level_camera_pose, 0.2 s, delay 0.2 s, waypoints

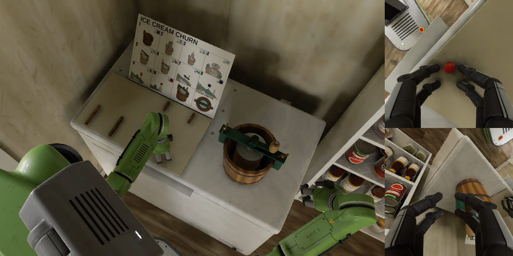R 376 1108 312, -9 89 44, -98 0 -20, 21, tips 18 -19 147, 18 19 147, -18 19 147, -18 -19 147. L -117 1345 534, 0 100 0, -27 1 96, 32, tips 19 24 146, 18 -24 147, -18 -23 147, -18 24 147. Base. Camera 1370, 0 90 43, 100 0 0
R594777328491589544402500480021t500500500i500500500m500500500r500500500 L471836383500600500473501596032t500500500i500500500m500500500r500500500 B500500500

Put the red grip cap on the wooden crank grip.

R594777328491589545402500479021m500501500 L471836383500600500474500597022t500496500i500506500m500506500r500494500
